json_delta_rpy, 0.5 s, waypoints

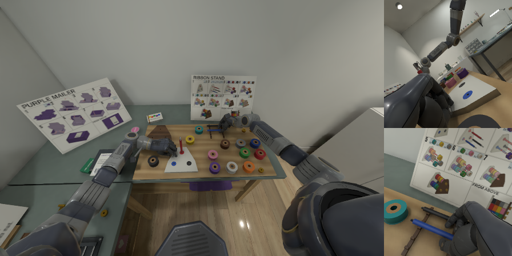R 634 -275 28, 5 40 -91, 99 -12 0, 12, tips 15 28 124, 16 67 126, 6 43 74, -10 40 66, -22 39 60. L 485 25 28, -17 -63 -76, 20 73 -65, 0, tips 21 -44 80, 17 -51 125, 6 -44 75, -10 -40 66, -23 -38 59. Base. Camera 110 -12 640, 67 -10 -73, -15 -99 0

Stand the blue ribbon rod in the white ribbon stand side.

{"right": {"position": {"x": 0.0, "y": -0.1, "z": -0.9}, "rotation": {"roll": 0.0, "pitch": 0.1, "yaw": -0.5}, "grip": 0.04, "thumb": {"thumb_x": 1.0, "thumb_y": 5.0, "thumb_z": 0.0}, "index": {"index_x": 0.0, "index_y": -7.9, "index_z": -0.9}, "middle": {"middle_x": -0.2, "middle_y": 0.1, "middle_z": -0.2}, "ring": {"ring_x": 0.0, "ring_y": 0.0, "ring_z": -0.5}, "little": {"little_x": 0.2, "little_y": 0.0, "little_z": 0.1}}, "left": {"position": {"x": -1.3, "y": -1.6, "z": -11.3}, "rotation": {"roll": 0.9, "pitch": 0.1, "yaw": 0.0}, "thumb": {"thumb_x": -0.3, "thumb_y": 0.4, "thumb_z": -0.3}, "index": {"index_x": 1.8, "index_y": 12.5, "index_z": -5.1}, "middle": {"middle_x": 0.0, "middle_y": 0.0, "middle_z": -0.1}, "ring": {"ring_x": -0.4, "ring_y": -0.2, "ring_z": -0.4}, "little": {"little_x": 0.0, "little_y": 0.0, "little_z": -0.1}}, "base": {"forward": 0.1, "left": 0.0, "turn_left": 0.0}}
